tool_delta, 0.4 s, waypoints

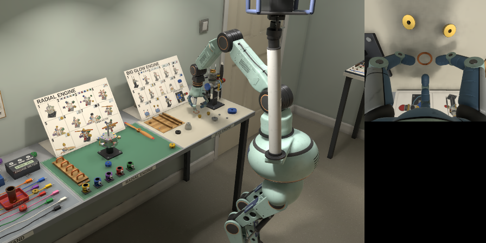R 104 1046 2086, -1 100 1, -96 -1 -26, 46, tips 0 -31 133, 27 16 133, -27 16 133. Base. Camera 1871, 1 48 88, 100 -2 0

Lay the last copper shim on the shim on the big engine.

R500499529500500500499t500500500i500500500m500500500 B500500500
